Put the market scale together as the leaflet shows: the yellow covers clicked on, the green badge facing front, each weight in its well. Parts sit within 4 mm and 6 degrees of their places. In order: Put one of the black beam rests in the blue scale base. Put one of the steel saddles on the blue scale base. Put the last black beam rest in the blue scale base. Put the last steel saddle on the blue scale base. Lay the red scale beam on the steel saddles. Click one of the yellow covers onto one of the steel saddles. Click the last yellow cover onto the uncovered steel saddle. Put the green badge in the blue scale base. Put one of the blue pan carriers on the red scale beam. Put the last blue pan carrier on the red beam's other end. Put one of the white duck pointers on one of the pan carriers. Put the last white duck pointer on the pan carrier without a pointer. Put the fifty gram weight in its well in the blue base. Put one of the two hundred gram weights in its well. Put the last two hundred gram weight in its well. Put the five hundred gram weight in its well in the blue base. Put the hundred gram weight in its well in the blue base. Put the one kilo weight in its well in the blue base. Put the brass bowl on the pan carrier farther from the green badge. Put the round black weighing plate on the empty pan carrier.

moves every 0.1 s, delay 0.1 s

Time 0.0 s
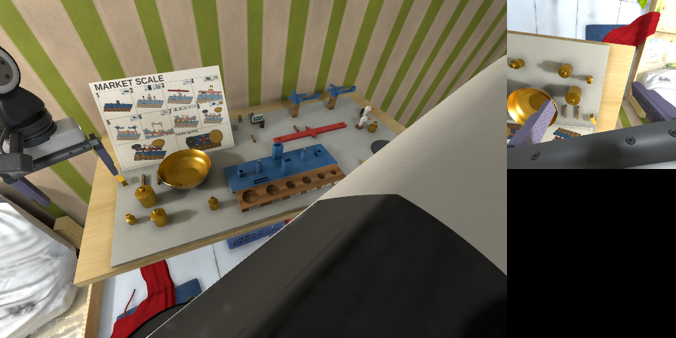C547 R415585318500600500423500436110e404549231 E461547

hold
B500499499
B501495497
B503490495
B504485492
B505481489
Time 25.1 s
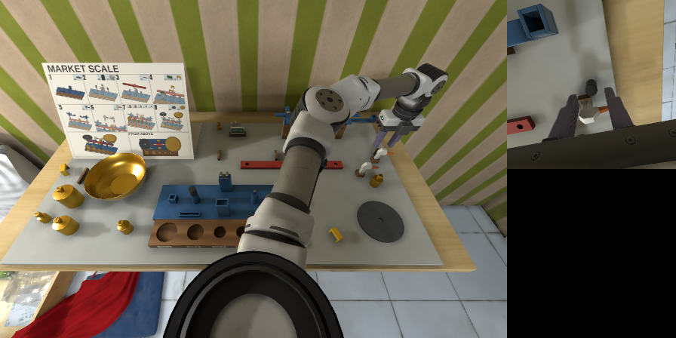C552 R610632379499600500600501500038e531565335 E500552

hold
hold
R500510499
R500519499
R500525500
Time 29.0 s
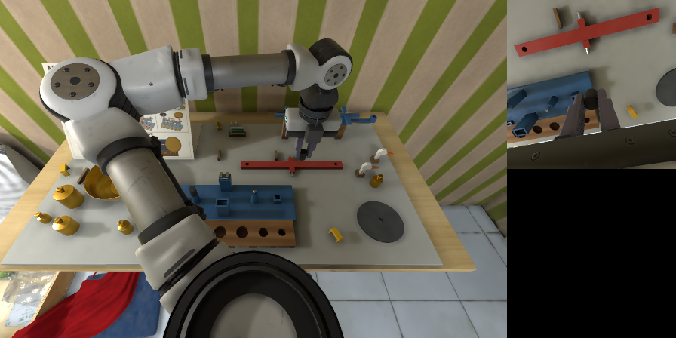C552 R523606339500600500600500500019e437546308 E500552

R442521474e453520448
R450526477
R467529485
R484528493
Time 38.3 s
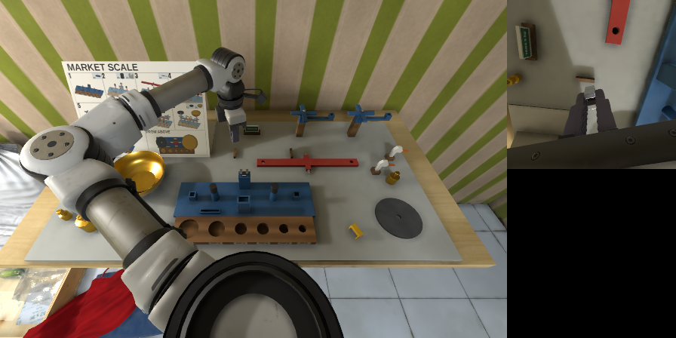C552 R486621376500600500535500406013e429564305 E500552

B493540499
B494537499
B494532500
B495525500
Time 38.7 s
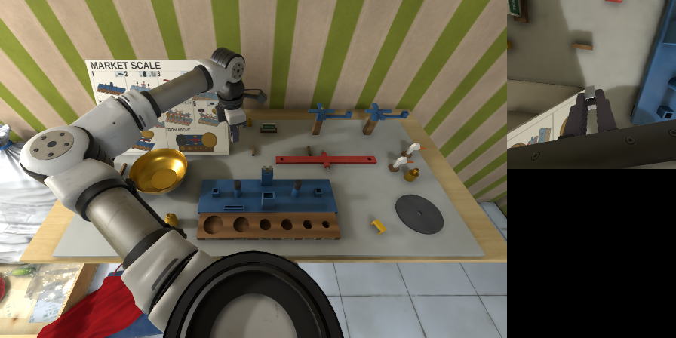C552 R486621376500600500535500406013e428564305 E500552

B497518500
B499510500
hold
hold
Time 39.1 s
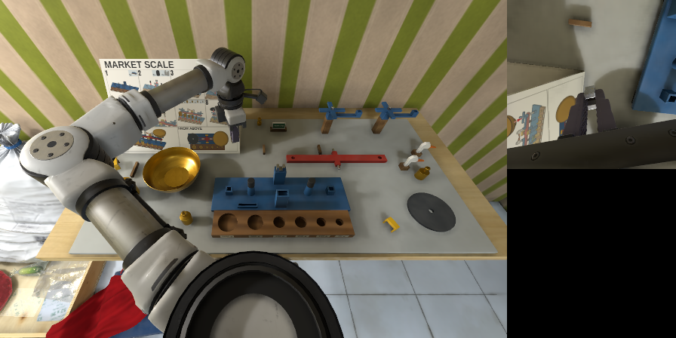C552 R486621376500600500535500406013e430564305 E500552

hold
hold
hold
R507497489500501500500
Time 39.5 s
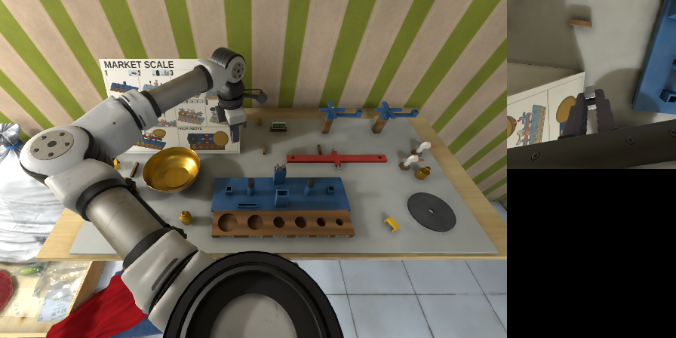C552 R486621376500600500535500406013e430564305 E500552

R516494477500503500500
R527490462500506500500
R534488452500509500500
R538486445500512500500
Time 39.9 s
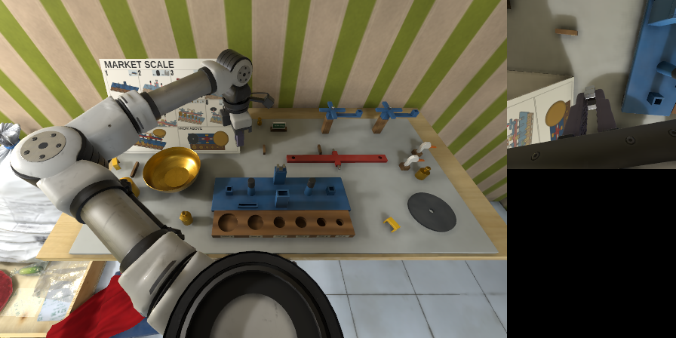C552 R493618366500600500529500404013e428561302 E500552

R539486443499514500500
R541486442499514500500
R540488442499513500500
R537495447499511500500
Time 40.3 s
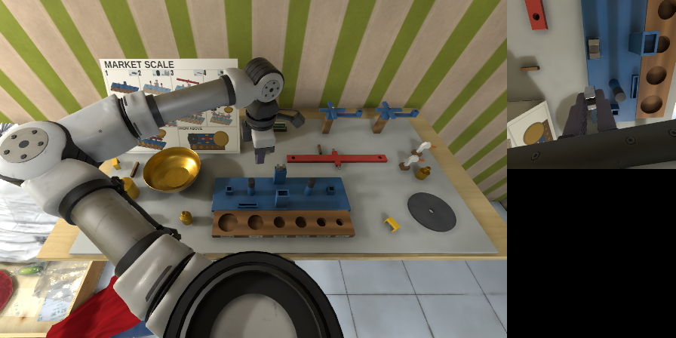C552 R509613343500600501511501401013e429556302 E500552

R531502455499508499500
R521512471499505499500
R511519485
R504515495499501500500
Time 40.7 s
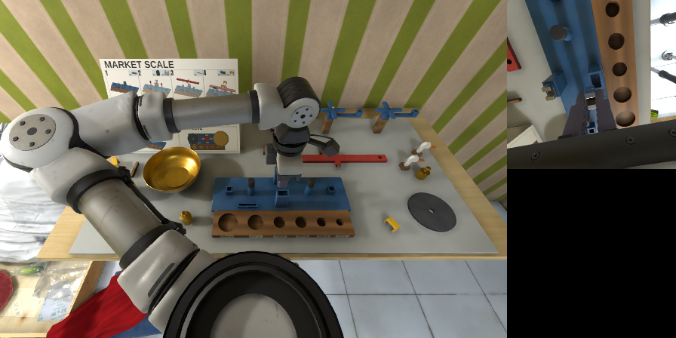C552 R520615328500600500501500400013e432556306 E500552

hold
R500500500
hold
hold
hold
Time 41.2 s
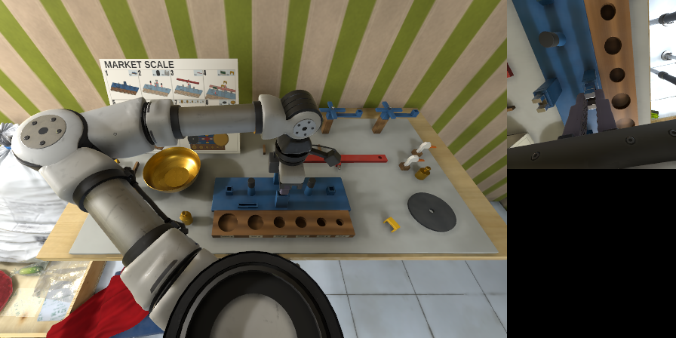C552 R520617327500600499501499400013e432557307 E500552

hold
R501500501
hold
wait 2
R500503499
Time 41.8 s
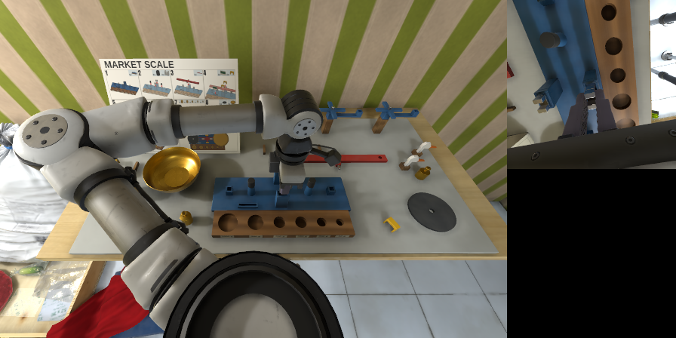C552 R521617327500600499501499400013e432557307 E500552

R499506499500500499500
R499507499
R499505500
R500503500
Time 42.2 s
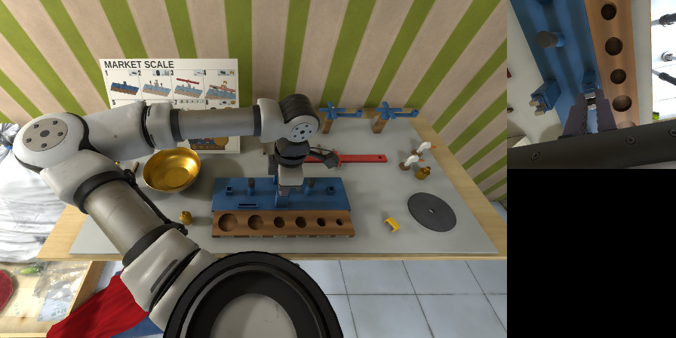C552 R520620327501600499501499400013e431559306 E500552

R501504500
R500505500
R500506500
R500504500
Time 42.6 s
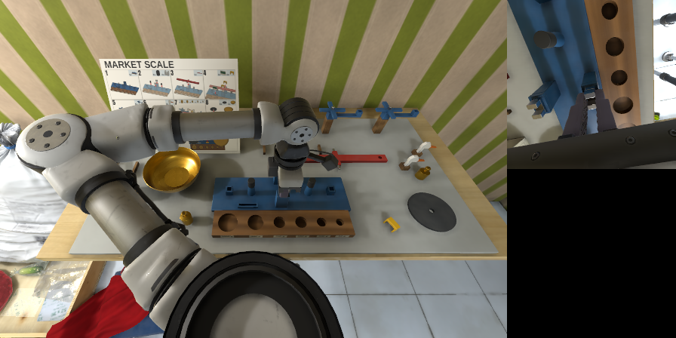C552 R520622327501600499501499400013e431559307 E500552

hold
hold
R500501500500500500513
R500500500
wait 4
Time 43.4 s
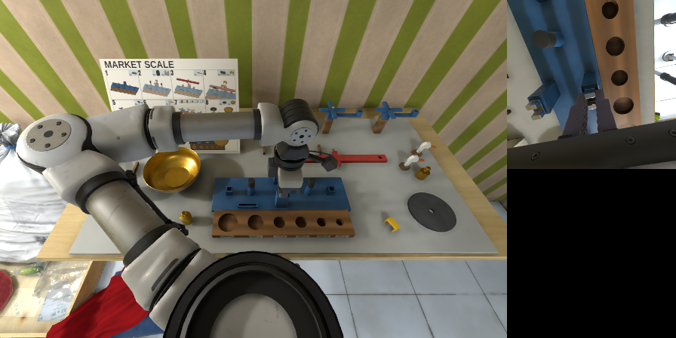C552 R520622327501600500501500400014e431559307 E500552

hold
hold
hold
R501491500
R503483502500500500520
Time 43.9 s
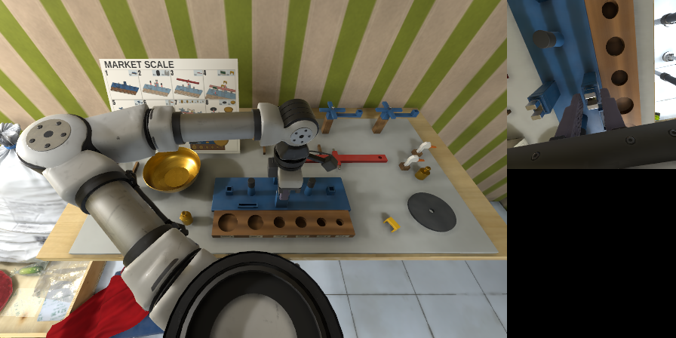C552 R520621327501600500501500400026e431559307 E500552

R511484508
R520491516e519499521
R528496522e527500528
R533498527
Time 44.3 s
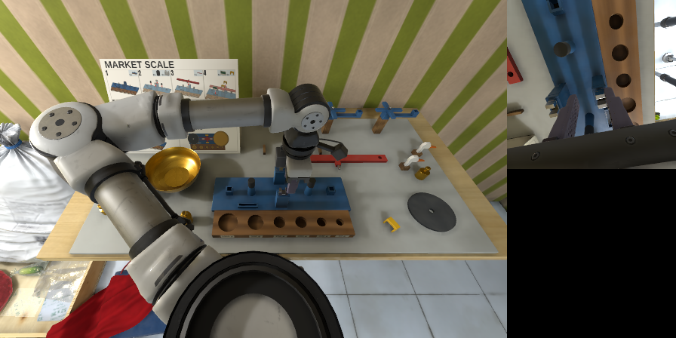C552 R527616332501600499501499400046e438557313 E500552

R540499531
R546500536
R551500539
R552501541501499500500
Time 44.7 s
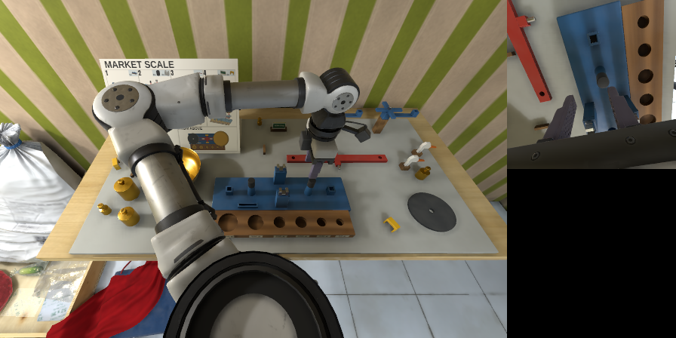C552 R545616346500600499501499400046e456556327 E500552

R552502541
R552505541
R551511540500500500500
R548517538
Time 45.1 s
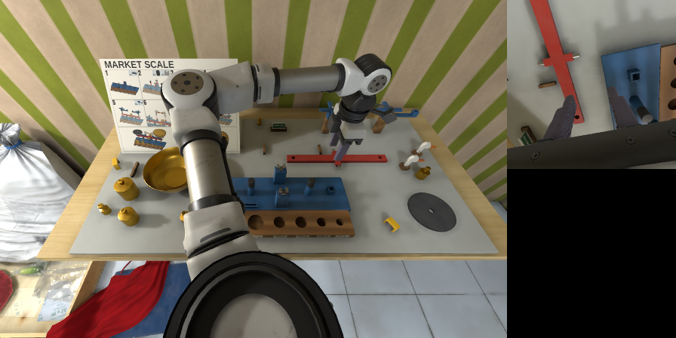C552 R566618362500600499502499400046e479558337 E500552

R540526532
R530533525501500500500
R518534515
R508530507
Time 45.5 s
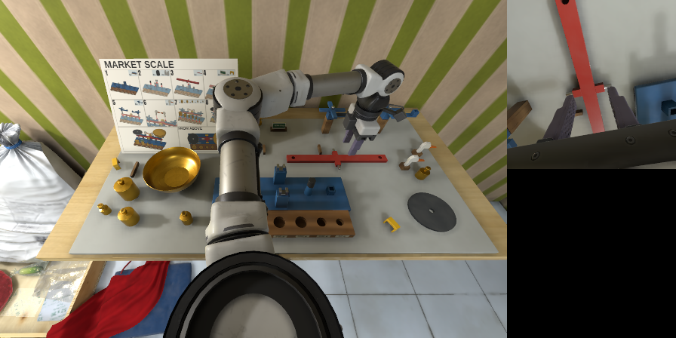C552 R578630372499600499502499400046e495565340 E500552

R502519502
hold
R500501500
hold
hold
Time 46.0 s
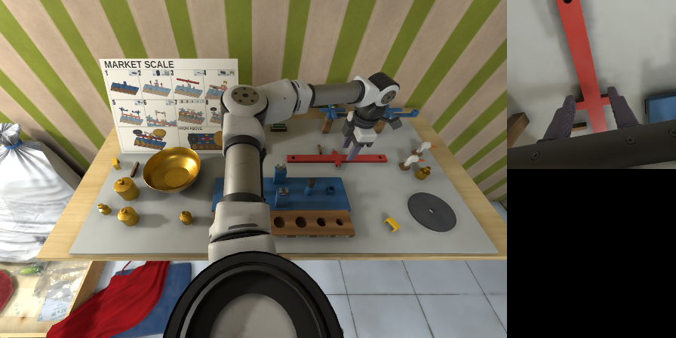C552 R579635372499600499502499400046e495568340 E500552

R501509501501500500500
R503518502
R503523502
R501519501500501500500
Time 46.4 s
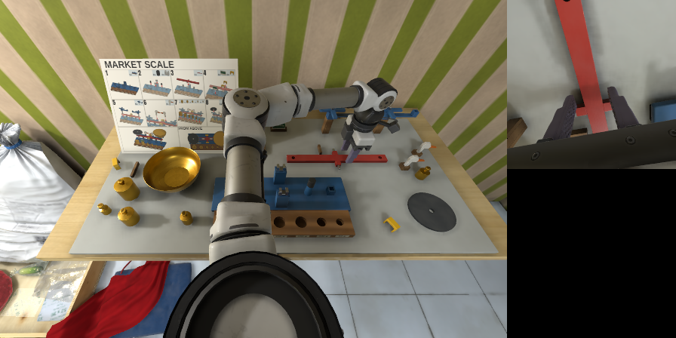C552 R580640373499600500502500400046e496570341 E500552

R500512500
hold
hold
R500500500500500500460
